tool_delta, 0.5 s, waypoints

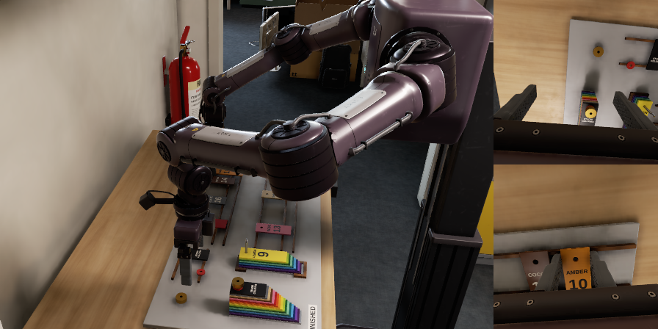R -85 860 1450, 0 100 0, 12 0 99, 39. L -93 698 802, 0 100 0, 12 0 99, 110. Base. Camera 1632, 1 50 86, 100 -3 0

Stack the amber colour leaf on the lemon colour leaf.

R477438456502498500494 L500501500 B500500500
